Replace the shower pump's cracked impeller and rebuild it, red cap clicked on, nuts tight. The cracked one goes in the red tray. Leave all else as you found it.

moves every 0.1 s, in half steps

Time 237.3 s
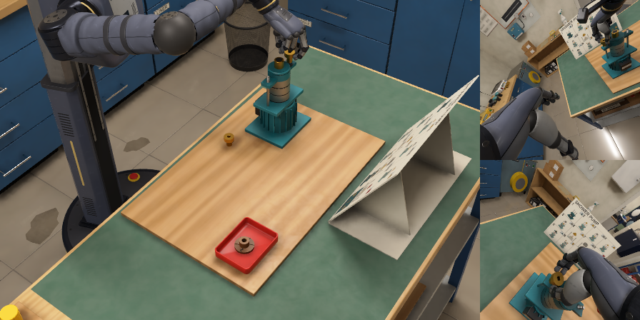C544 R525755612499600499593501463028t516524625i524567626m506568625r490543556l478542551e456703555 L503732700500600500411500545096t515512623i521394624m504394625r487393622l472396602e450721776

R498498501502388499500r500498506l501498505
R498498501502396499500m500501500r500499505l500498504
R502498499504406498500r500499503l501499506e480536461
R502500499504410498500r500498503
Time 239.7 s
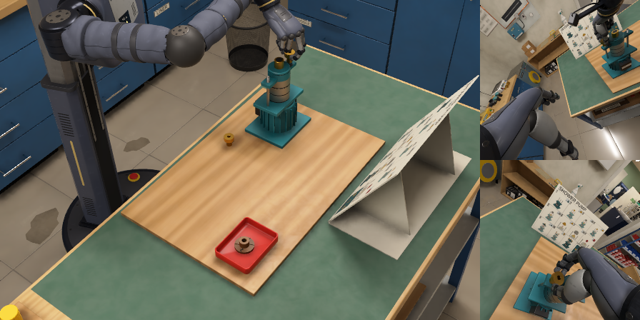C544 R525755612500600501566501425019t514529624i523564625m506563624r491541557l479541553e462711564 L503732700500600500411500545096t515512623i521394624m504394625r487393622l472396602e450721776

R501498502498612501500t505516496e521450611
R501496502498588501500t502507498i499495499m500498499l500500499
R501496502498552501500t499500500i499500500m500501500r501499501l500499501
R500498500498496501500t500498500i500501500m500501500
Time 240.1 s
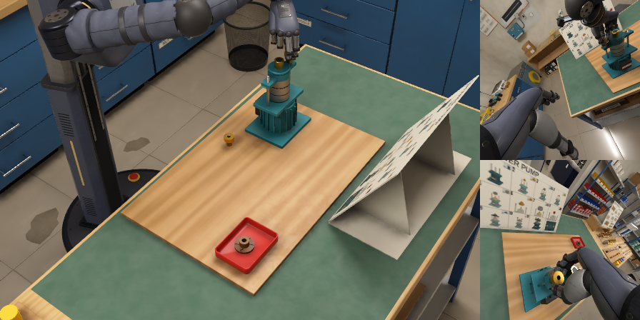C544 R525755612500600500509500400021t513529624i523565626m506565624r490541557l478541551e466706581 L503732701500600500411500545096t515512623i521394624m504394625r487393622l472396602e450721776

R500498500500436500500t501497500i500503500m500502500e483468448
R500498500500400500500t501497500m500502500e469454417
R497498499500390500500
R497500499500390500500
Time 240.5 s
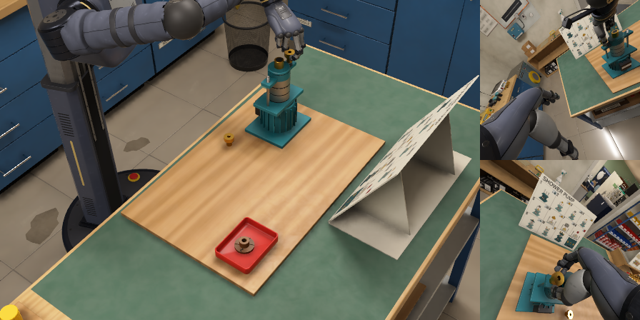C544 R525755613500600500566500425027t514526624i523568626m506567624r491540558l478540552e461700567 L503732700500600500411500545096t515512623i521394624m504394625r487393622l472396602e450721776

R500500500503390501500i500501500r500500502l501500502
R502500499503390501500r499500503
R499498498502390499500r499500503
R499498498502396499500l500500502e468534438
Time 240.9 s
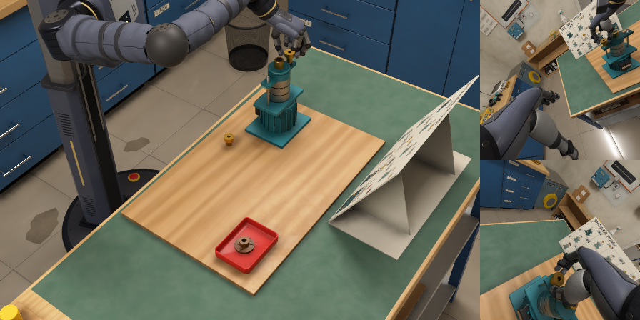C544 R525755613499600500600501499028t514525624i523568626m506568624r490540560l479540554e453705547 L503732700500600500411500545096t515512623i521394624m504394625r487393622l472396602e450721776

R501500497502404499500t501499500m500501500r500500503
R502500499502410499500m500501501
R502500499502414499500l500500502
R504500498502416499500r500500502
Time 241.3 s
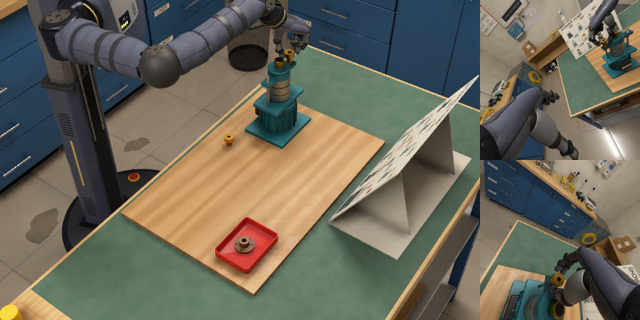C544 R525755613500600499577500563029t515525624i523569626m506569625r490540563l478540556e450714541 L503732700500600500411500545096t515512623i521394624m504394625r487393622l472396602e450721776

R502500499500412500500r500500502l500500502e524562526
R502500499500406500500r500500502e538574552
R500502500501414502500t500504501i500494500m500495500l501499502 Le500502500
R500504500500442500500r500500501
